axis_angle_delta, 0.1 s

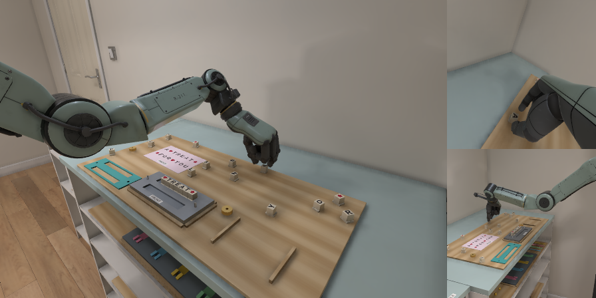R 610 517 911, 14 16 -98, 88 -47 5, 14, tips 20 33 149, 21 79 150, 8 52 89, -14 48 79. Base. Camera 558 -117 1220, -9 91 -40, 100 10 -1

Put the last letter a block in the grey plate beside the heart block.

position: 0.5 0.3 -1.1; rotation: 0.96 0.25 -0.14 0.5; gripper: 1.3; thumb: 0.0 0.0 0.0; index: 0.0 0.0 0.0; middle: 0.0 0.0 0.0; ring: 0.0 0.0 -0.1
base: 0.0 0.0 0.0
